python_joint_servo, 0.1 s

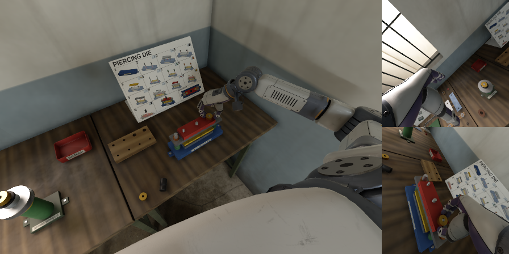R joints 28 64 -36 108 80 -56 -23, 501 -288 988, 2 0 -100, 64 77 1, 31, tips 15 24 125, 24 70 125, 6 70 126, -10 40 64, -21 38 58. L joints -1 86 58 103 92 -110 11, 357 514 1380, 0 0 -100, -100 0 0, 96, tips 15 12 123, 21 -106 124, 4 -106 125, -13 -107 122, -28 -104 102. Torso joints 811. Base. Head -24 53. Camera 117 -30 1514, 55 -24 -80, -41 -91 0
right.servo_j([0.483, 1.122, -0.622, 1.877, 1.398, -0.983, -0.410])
right.gripper.move(0.031)
right.move_thumb(0.015, 0.024, 0.125)
right.move_index(0.024, 0.070, 0.125)
right.move_middle(0.006, 0.070, 0.126)
right.move_ring(-0.010, 0.040, 0.064)
right.move_little(-0.021, 0.038, 0.058)
left.servo_j([-0.011, 1.507, 1.005, 1.799, 1.601, -1.921, 0.185])
left.gripper.move(0.096)
left.move_thumb(0.015, 0.012, 0.123)
left.move_index(0.021, -0.106, 0.124)
left.move_middle(0.004, -0.106, 0.125)
left.move_ring(-0.013, -0.107, 0.122)
left.move_little(-0.028, -0.104, 0.102)
torso.move(0.811)
base.move(0.000, 0.000, 0.000)
head.move(-0.420, 0.929)

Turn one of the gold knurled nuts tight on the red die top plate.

right.servo_j([0.554, 1.063, -0.636, 1.750, 1.608, -1.130, -0.830])
right.move_thumb(0.015, 0.024, 0.124)
right.move_index(0.024, 0.070, 0.126)
right.move_middle(0.006, 0.069, 0.126)
right.move_ring(-0.010, 0.040, 0.066)
right.move_little(-0.021, 0.039, 0.059)
